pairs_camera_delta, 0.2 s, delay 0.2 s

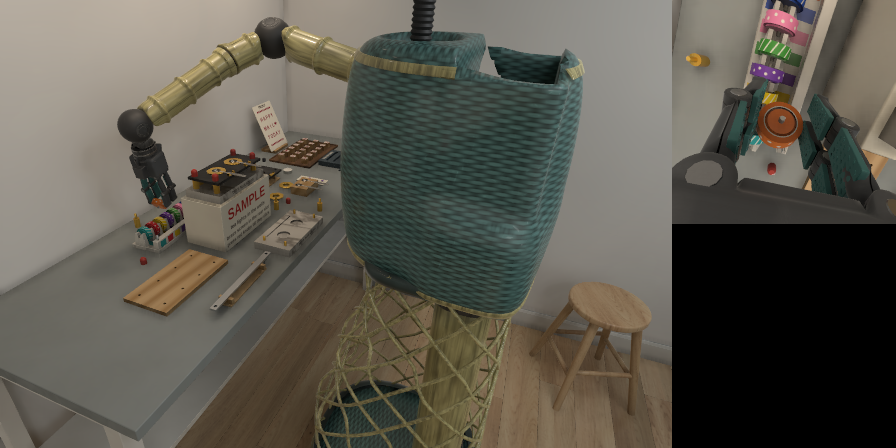R -516 -82 1328, 4 76 65, 94 18 -28, 43. Base. Camera 1575, 2 -87 -49

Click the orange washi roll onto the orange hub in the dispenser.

position x=+13 y=-34 z=+75 rotation rx=-17.2 ry=-3.3 rz=+5.2 grip=-12 | base forward=+0 left=+0 turn_left=+0.0
